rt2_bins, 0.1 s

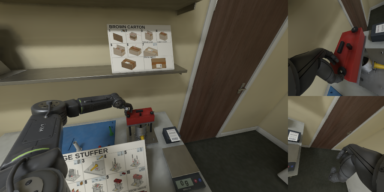R 493 -269 509, 0 0 -100, 100 0 0, 17, tips 14 19 90, 14 60 91, 5 37 63, -9 34 55, -18 33 50. L 574 437 274, -1 0 -100, -100 -4 1, 37, tips 13 -14 104, 20 -64 105, 5 -65 105, -8 -33 55, -18 -33 50. Base. Head 30 31. Camera 132 46 786, 74 43 -52, 50 -87 0

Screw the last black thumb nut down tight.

0 128 128 128 128 128 128 203 128 128 128 128 128 128 128 128 128 128 128 128 128 128 128 138 116 134 129 127 137 135 128 128 128 128 128 128 128 128 128 128 128 128 128 128 128 128 128 128 128 128
